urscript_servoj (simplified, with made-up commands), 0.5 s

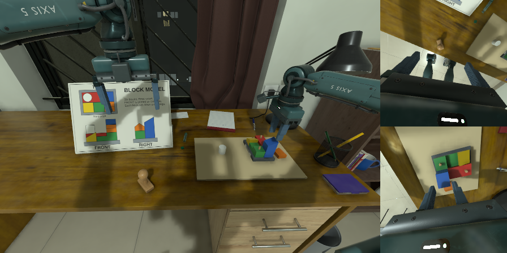R joints 111 65 -110 85 -81 91 -61, 480 -429 881, 0 0 -100, 98 -19 0, 41. L joints 121 14 -100 71 -61 98 -124, 493 49 1036, 0 0 -100, 0 -100 0, 110. Torso joints 262. Base. Camera 116 -19 1209, 81 -18 -56, -22 -98 0
right: servoj([1.9424, 1.1393, -1.9177, 1.4786, -1.4163, 1.5802, -1.0628])
right: rq_move(161)
left: servoj([2.1135, 0.2423, -1.7448, 1.2306, -1.0636, 1.7139, -2.1628])
left: rq_move(0)
set_torso([0.262])
set_base([0.000, 0.000, 0.0000])

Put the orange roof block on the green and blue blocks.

right: servoj([1.9161, 1.1863, -1.9086, 1.4039, -1.4399, 1.5764, -1.2690])
right: rq_move(119)
set_base([0.000, 0.000, -0.0001])
